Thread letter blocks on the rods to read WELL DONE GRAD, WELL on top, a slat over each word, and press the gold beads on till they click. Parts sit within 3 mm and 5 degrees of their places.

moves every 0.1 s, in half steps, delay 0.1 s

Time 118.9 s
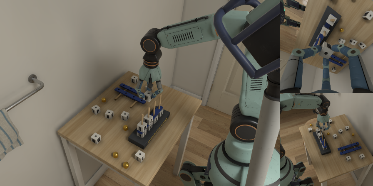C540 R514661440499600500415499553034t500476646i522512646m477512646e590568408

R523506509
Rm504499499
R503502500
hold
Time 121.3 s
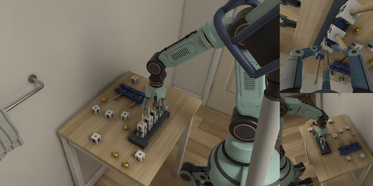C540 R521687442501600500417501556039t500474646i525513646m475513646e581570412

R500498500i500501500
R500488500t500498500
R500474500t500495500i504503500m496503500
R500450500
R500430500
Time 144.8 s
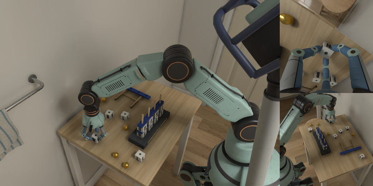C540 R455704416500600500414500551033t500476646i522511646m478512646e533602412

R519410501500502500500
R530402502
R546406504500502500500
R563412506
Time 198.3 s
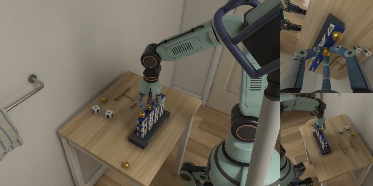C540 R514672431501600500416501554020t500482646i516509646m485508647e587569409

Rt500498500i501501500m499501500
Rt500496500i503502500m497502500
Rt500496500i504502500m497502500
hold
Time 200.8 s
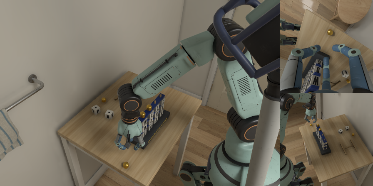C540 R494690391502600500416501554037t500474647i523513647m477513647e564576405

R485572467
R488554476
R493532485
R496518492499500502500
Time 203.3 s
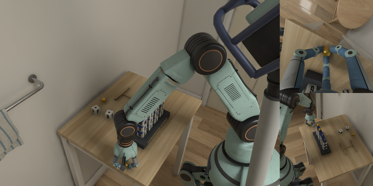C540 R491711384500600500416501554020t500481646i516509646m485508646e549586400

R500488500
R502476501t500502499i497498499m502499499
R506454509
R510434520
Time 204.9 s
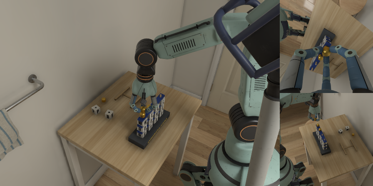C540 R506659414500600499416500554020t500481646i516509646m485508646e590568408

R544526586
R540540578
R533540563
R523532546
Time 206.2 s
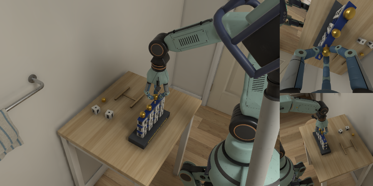C540 R521667442500600500416500554020t500481646i516509646m485508646e592567407

R500512500498500499500
R499510502
R499510502
R500510500
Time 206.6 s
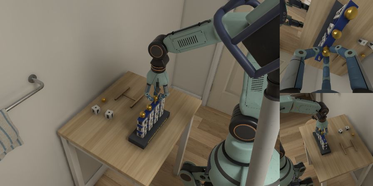C540 R521669442501600500416501554021t500481646i516509646m485508646e590568408

R500510500
R500510500
R500510500
R500508500
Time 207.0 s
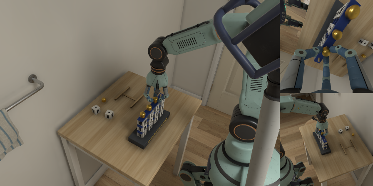C540 R521671442501600500416501554021t500481646i516509646m485508646e590568408

R500506500
R500504500t500502500i498499499m502499500
Rt500501500i499500500m501500500
Rt500498500i502501500m498501500
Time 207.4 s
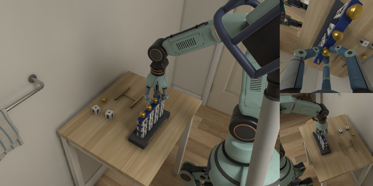C540 R521673442501600500416501554021t500481646i516509646m485508646e589568409

Rt500497500i503501500m497501500
hold
Rt500499500i502501500m497502500
Rt500499500
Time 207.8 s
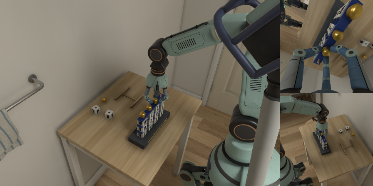C540 R521673442501600500416501554027t500478646i519510646m482509646e589568409

Ri501501500m498502500
hold
Rt500499500
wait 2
R500488500
R497476500t500497500i503502500m497502500
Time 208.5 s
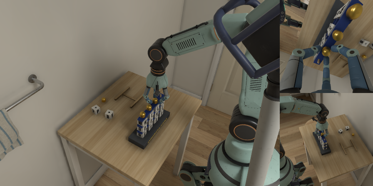C540 R521672442501600500416501554030t500477646i520511646m480512646e589568409

R491464506
R478458514
R452468529502500501500
R428486544
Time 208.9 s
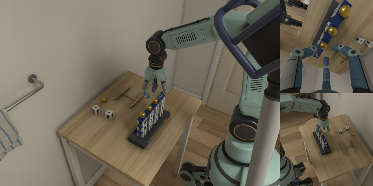C540 R517664444500600500416500554037t500474646i523513646m477513646e590568408

R414508554502500501500
R414526554500500503500
R418542552502500504500
R419552550
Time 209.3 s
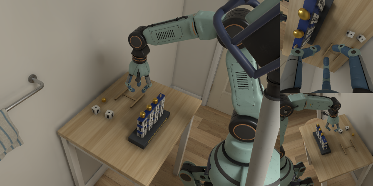C540 R499667455500600500416500554037t500474646i523513646m477513646e574573416

R423560548502500504500
R424566546504500505500
R428568544
R428568544502498504500
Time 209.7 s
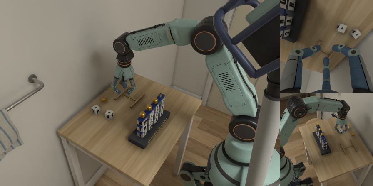C540 R483680465498600502416497554037t500474646i523513646m477513646e557583425

R427570546502500504500
R428570544502500504500
R431568544502500504500
R433564541504500505500
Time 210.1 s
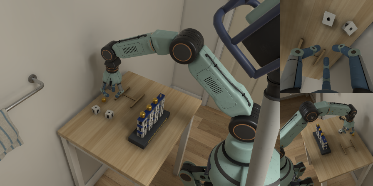C540 R467695475497600502416496554037t500474646i523513646m477513646e543599434

R445552535
R458540524
R474526516
R486514509
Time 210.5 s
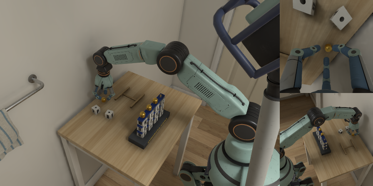C540 R457705481495600503416494554037t500474646i523513646m477513646e533615440

R492504504
R497502500
hold
hold
R499510502
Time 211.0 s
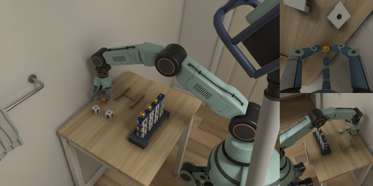C540 R455706482495600504416494554037t500474646i523513646m477513646e532618440

R500520503t500504500i496498500m504498500
R500522503t500503499i497498499m504498499
R499518502t500504500i497498500m503498500
Ri497499499m503498499
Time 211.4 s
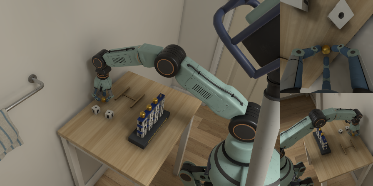C540 R455710483495600504416493554032t500476646i521512646m479512646e531620441

R500504500t500503499i496498498m504497498
Rt500501500i499500500m501499500
Rt500503499i496498499m504498499
Rt500503501i499499502m501499502
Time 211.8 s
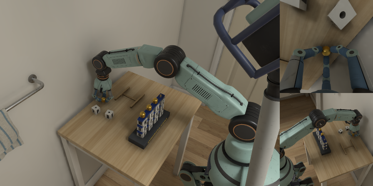C540 R455711483495600504416493554025t500479646i518510645m482510645e531620441

Rm502499501
Rt500503501i498499501m502499501
Rt500500499i499500500m501500500
Rt500503498i495497497m505497497
hold
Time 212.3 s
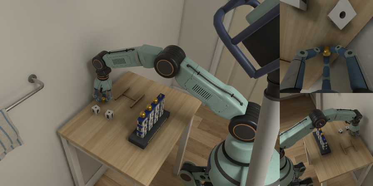C540 R455711483495600504416493554021t500482647i516510647m484509647e531620441

Rt500504499m505497498
hold
Ri496498499
hold
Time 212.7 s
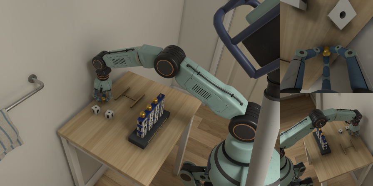C540 R455711483495600504416493554020t500482646i516509646m485508646e531620441

hold
R500488500
R503472500
R515448493
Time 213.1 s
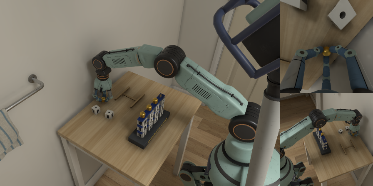C540 R455710483495600504416493554020t500482646i516509646m485509646e531620441

R533430485
R559428473
R578434467500500500500
R589442463
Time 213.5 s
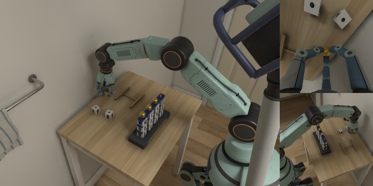C540 R462697480494600504416493554020t500482646i516509646m485509646e538606437

R594448462
R597452462
R598452460
R597452459
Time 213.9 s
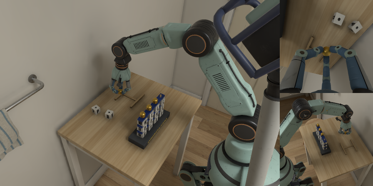C540 R482685472493600504416492554020t500482646i516509646m485509646e554587429

R597454459
R597454459
R597452459
R595454460
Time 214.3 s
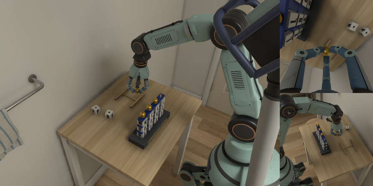C540 R503675463493600504416492554020t500482646i516509646m485509646e573574419

R593458461
R578470467
R562482476
R538494485
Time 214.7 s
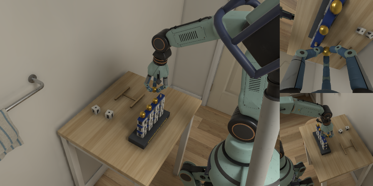C540 R522667455493600504416492554020t500482646i516509646m485509646e591568407

R517502493
R507506497
hold
hold
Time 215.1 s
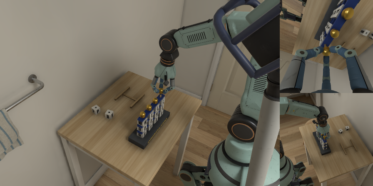C540 R528667452494600504416493554020t500482646i516509646m485509646e595567404

hold
R500502500
R502506501498500499500
R502510501
R500512503
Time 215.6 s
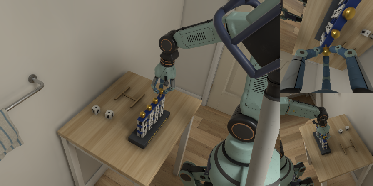C540 R528667453495600503416494554020t500482646i516509646m485509646e595567404

R500512500
R500510500
R500510500
R500510500i496497498m504496498
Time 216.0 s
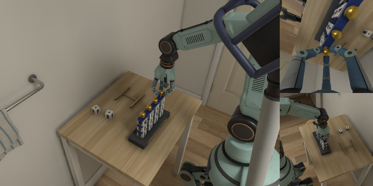C540 R528670453495600503416494554020t500482646i516509646m485509646e594567405

R500508500
R500508500
R500506500
R500504500t500502499i497498499m503498499
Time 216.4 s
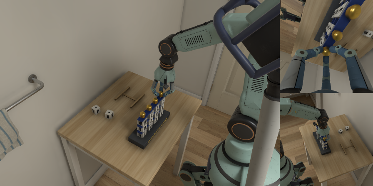C540 R528672453495600503416494554019t500482646i516509646m485508646e593567406

Rt500501500i499500500m501500500
R500502500t500498500i501501500m499501500
Rt500496500i503502500m497502500
Rt500496500i504502500m496502500
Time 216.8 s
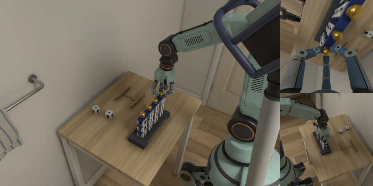C540 R528672453495600503416494554022t500481646i517510646m484509647e593567406

hold
hold
Rt500499500m499501500
Rm499501500
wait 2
R500492500
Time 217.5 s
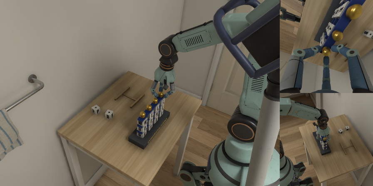C540 R528672453495600503416494554030t500477647i520511647m480511647e593567406

R500484500500500497500t500505500i496498500m505498500
R500478500498500496500
R497474500495500494500t500505500i496498500m505497500
R497478500496500492500t500505500i495498500m505497500
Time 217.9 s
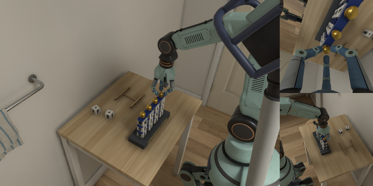C540 R528669453496600503416495554024t500480647i518510647m483510647e593567406

R499486502496500495500t500505500i495498500m505497500
Rt500505500i495497500m505497500
Rt500505500i495497500m505497500
Rt500505500i495497500m505497500
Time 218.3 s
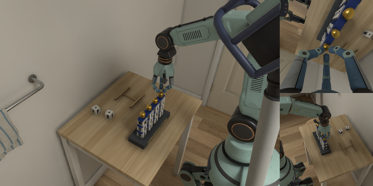C540 R528666453500600500416500554011t500487647i512507647m489507647e592567406

Rt500505500i495497500m505497500
Rt500505500i495497500m505497500
Rt500505500i495497499m504497499
R500506500t500505497i493496496m508495495
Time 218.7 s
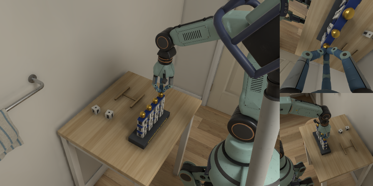C540 R528666453500600500416500554001t500492647i508505648m493504648e592567406

R500512500t500505497i494496496m507496496
R498516499m507496496
R498516499t500505498
R500518500i494497497
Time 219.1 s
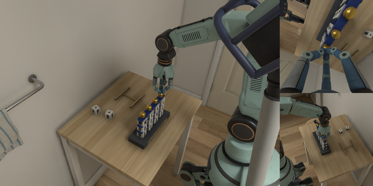C540 R528668453500600500416500554000t500493647i507504647m494503647e591567407

R501522498
R501522498t500508497i491496496m510495496
hold
hold
hold
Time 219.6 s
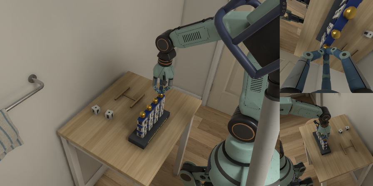C540 R528668453499600500416499554000t500493647i507503647m494503647e591567407

R501514498
R500504497
R497490493
R491478486t500507496m510495494
R481478469i490494495m510494494
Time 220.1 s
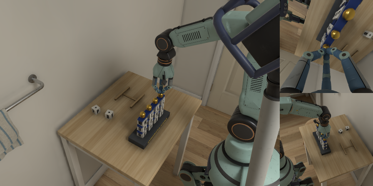C540 R527667452500600500416500554000t500493647i507504647m494504648e592567407

R471490454t500508496i489494494m511493493
R470502456t500509495i488493493m512492492
R476508465t500510495i487493492m514492491
R487512481t500511494i486492491
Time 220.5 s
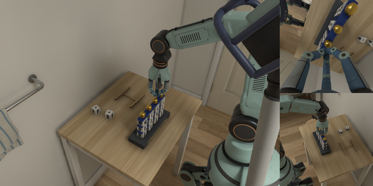C540 R522665443500600500416500554000t500493647i506504647m494503648e593567407

R496512492t500505498i494496497m507496496
R500512500500500500500t500504498i495497497
R500512500m506497497
R500512500m506497496
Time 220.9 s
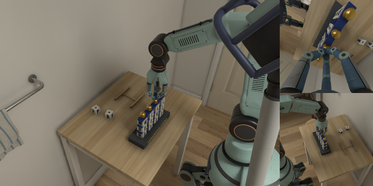C540 R521668442500600500416500554000t500493647i507504648m494503648e592567407

R500516500
R501520498t500507496i491495495m510495495
R501522498m510495495
Rm510494495
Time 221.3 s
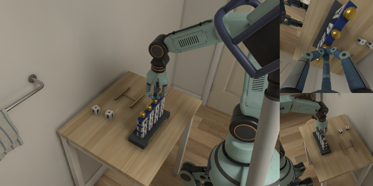C540 R520668442499600501416499554000t500493647i507504647m494503647e591567408

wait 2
R501514498
R501504498
R497490493t500508497
R493476485
R482476467t500508496i491495495m510494494
